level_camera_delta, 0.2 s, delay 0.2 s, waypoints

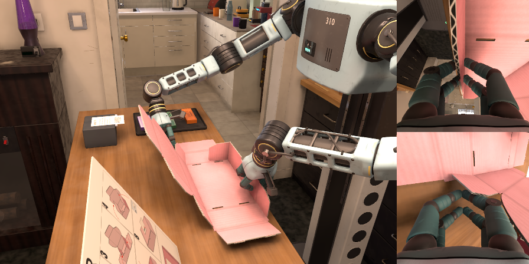R -91 545 924, 29 74 -61, 9 -66 -75, 0, tips 19 -8 130, 19 5 130, -19 6 130, -19 -6 130. L 155 527 739, -8 86 50, -97 5 -23, 0, tips 19 7 129, 19 -6 130, -19 -6 130, -19 6 130. Base. Camera 570, 1 45 89, 100 -1 0

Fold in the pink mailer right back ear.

R551493499499500501501t500519488i500471479m500470479r500530478 L501502501501500500500t501480488i499535472m499537469r499467476 B501500500
